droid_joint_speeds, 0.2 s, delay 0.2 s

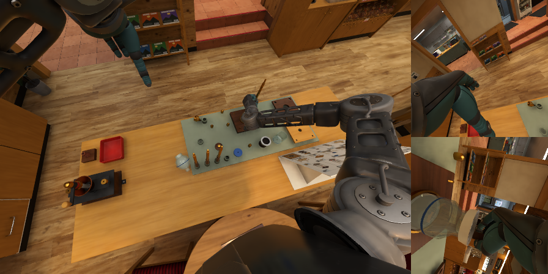R joints 58 70 -102 101 -10 -77 51, 495 -551 129, 7 -91 -40, 100 7 1, 0, tips 16 40 122, 25 59 125, 6 52 122, -10 43 56. L joints 111 14 -78 89 74 -98 72, 531 -40 564, 0 0 -100, -100 0 0, 96, tips 15 12 123, 21 -106 124, 4 -106 125, -13 -107 122. Torso joints 492. Head -31 67. Camera 210 -31 792, 33 -20 -92, -52 -86 0

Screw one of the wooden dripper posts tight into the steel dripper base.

[0.00, 0.01, 0.00, 0.00, 0.00, 0.01, 0.00, 0.92, -0.004, -0.037, 0.010, 0.004, 0.035, 0.006, 0.000, 0.020, 0.003, 0.000, 0.000, 0.000, 0.00, 0.00, 0.00, 0.00, 0.00, 0.00, 0.00, 0.00, 0.000, 0.000, 0.000, 0.000, 0.000, 0.000, 0.000, 0.000, 0.000, 0.000, 0.000, 0.000, 0.000, 0.00, 0.00]
